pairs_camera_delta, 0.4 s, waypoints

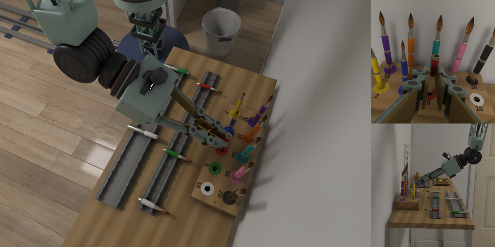R 79 33 533, 81 50 30, -39 85 -36, 10. Camera 1427, -1 -39 -92

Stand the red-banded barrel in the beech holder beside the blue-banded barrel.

position x=+1 y=+3 z=+4 rotation rx=-1.5 ry=+2.8 rz=-1.4 grip=-10
